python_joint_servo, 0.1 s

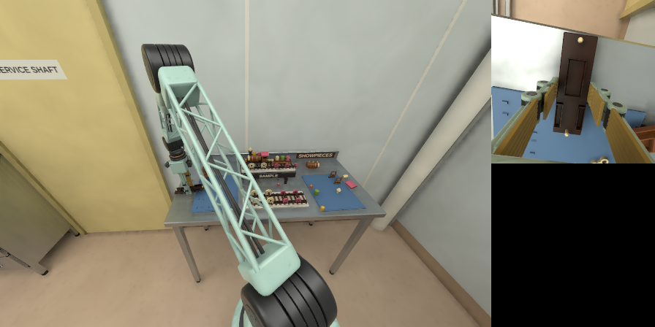R joints 20 51 95 -5 37 -57, 797 -296 947, -6 -4 -100, 66 -75 -1, 55. Torso joints 244. Base. Camera 31 138 1691, 48 -67 -57, -81 -58 0
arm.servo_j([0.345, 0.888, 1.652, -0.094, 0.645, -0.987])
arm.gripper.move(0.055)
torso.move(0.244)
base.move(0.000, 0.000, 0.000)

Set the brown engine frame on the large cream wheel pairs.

arm.servo_j([0.370, 0.840, 1.702, -0.095, 0.643, -1.011])
arm.gripper.move(0.050)
